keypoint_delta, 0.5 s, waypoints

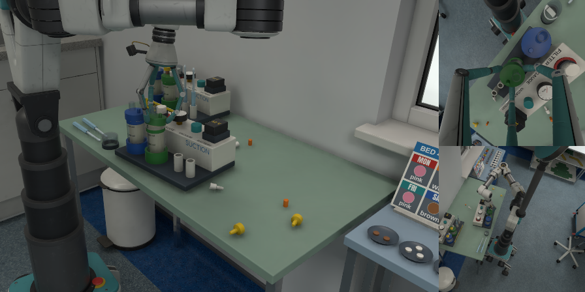R -160 446 1087, -11 98 -14, 56 18 81, 51, tips 0 -31 198, 28 17 199, -28 17 199. Base. Camera 1394, 1 44 90, 100 -3 0

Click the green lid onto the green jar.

R484503481532514539517492516t500530491i459475483m541475482 B500501500
